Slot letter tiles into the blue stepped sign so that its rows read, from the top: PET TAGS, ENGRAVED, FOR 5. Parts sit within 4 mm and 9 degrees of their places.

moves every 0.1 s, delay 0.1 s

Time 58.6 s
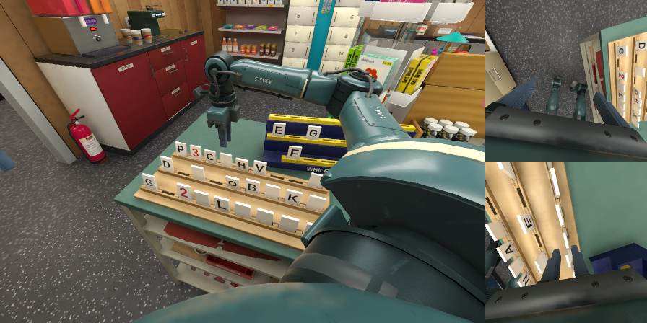C542 R485591371500600499532501595022e556542348 L408546288500600500573500569110e390502216 E457541

R500518500
R500510500
hold
R500501501
hold
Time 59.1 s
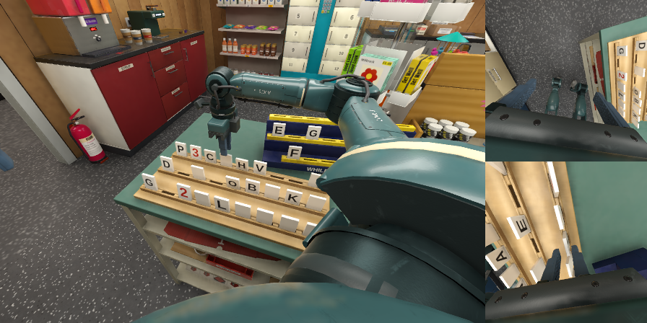C542 R485598371500600499532501595022e556545348 L408546288500600500573500569110e390502216 E457541

hold
hold
R500505501
R499510501
R499515501
R500516500
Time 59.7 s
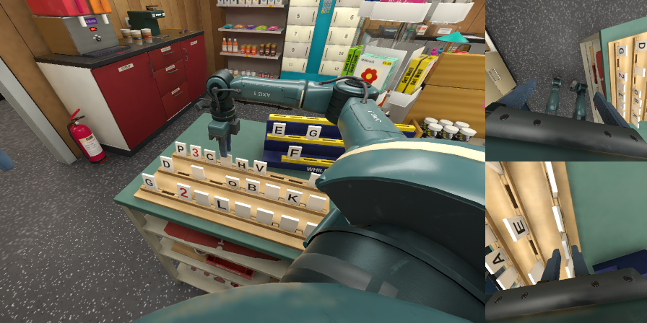C542 R484600372500600499532501595022e556545348 L408546288500600500572500569110e390502216 E457541

R500514500
R500510500
R500506500
R500504500500500500478
hold
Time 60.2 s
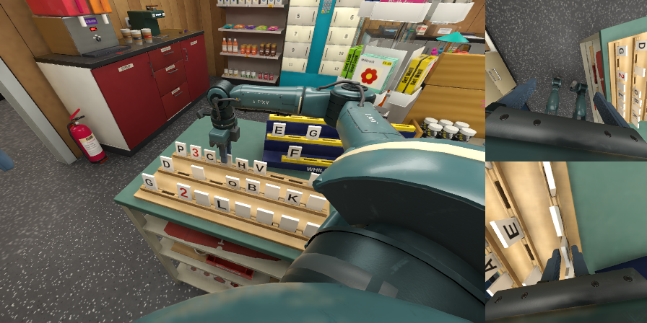C542 R484606372500600499532501595022e555547348 L408546288500600500572500569110e390502216 E457541

hold
hold
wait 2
R500499500
R500495500
R500488500
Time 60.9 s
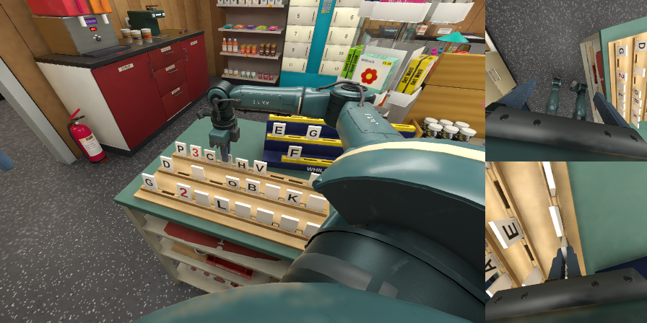C542 R484606372500600499532501595006e555548348 L408546288500600500572500569110e390502216 E457541

R500473500
R501458500500501500500
R506448502500506500500
R512446505500513500500e505480499 Le500500500
R523447509499525500500
